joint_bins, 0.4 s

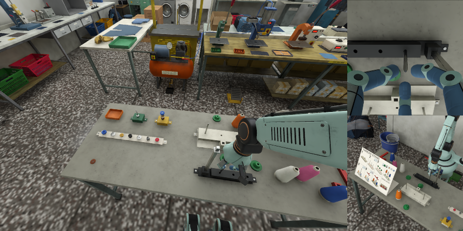R joints -6 -4 138 -2 36 -53, 278 30 947, 1 0 -100, 49 87 0, 21, tips 0 -19 147, 16 9 146, -16 9 146. Torso joints 239. Base. Camera 51 222 1483, 65 10 -76, 15 -99 0

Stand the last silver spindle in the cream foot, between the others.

128 141 129 127 116 129 38 128 128 128 128 128 128 128 128 128 128 128 128 128
